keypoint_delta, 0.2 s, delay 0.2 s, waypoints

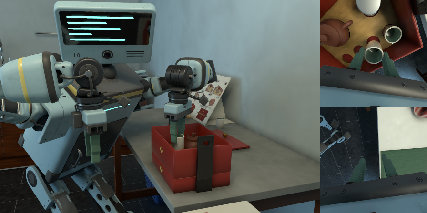R -167 288 719, 1 100 -1, 46 -1 -89, 41. L 62 327 983, 0 100 0, -50 0 -87, 43. Base. Camera 479, 0 22 98, 100 -1 0

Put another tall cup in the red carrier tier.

R501500500499501500499501500 L500529501502499503498499495 B500500500
